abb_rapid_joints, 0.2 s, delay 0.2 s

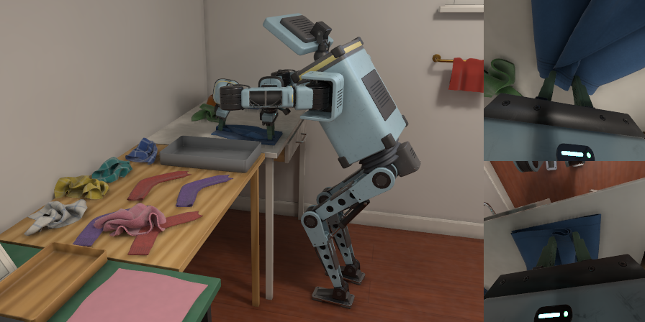R joints 117 -14 -89 95 85 -103 100, 331 122 813, 3 -18 -98, -15 97 -18, 32. L joints 124 31 -97 94 79 -63 78, 609 86 813, 30 -24 -92, -16 94 -30, 32. Torso joints 310. Base. Camera -512 2043 1489, 43 -83 -36, -89 -45 -2
T_ROB_R: MoveAbsJ [116.6,-14.0,-89.5,94.6,85.2,-102.9,99.7], vmax, fine, tool0;
T_ROB_R: g_MoveTo 32.0;
T_ROB_L: MoveAbsJ [123.6,30.5,-97.0,93.8,79.2,-62.7,78.1], vmax, fine, tool0;
T_ROB_L: g_MoveTo 32.2;
Set_torso [310.4];
Set_base [0.0,0.0,0.0];

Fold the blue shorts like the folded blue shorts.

T_ROB_R: MoveAbsJ [114.7,-15.2,-88.0,93.3,83.4,-104.9,99.3], vmax, fine, tool0;
T_ROB_R: g_MoveTo 33.3;
T_ROB_L: MoveAbsJ [124.2,30.8,-97.3,94.0,79.3,-64.1,77.8], vmax, fine, tool0;
T_ROB_L: g_MoveTo 33.5;
Set_torso [309.5];
Set_base [-0.1,0.0,0.0];
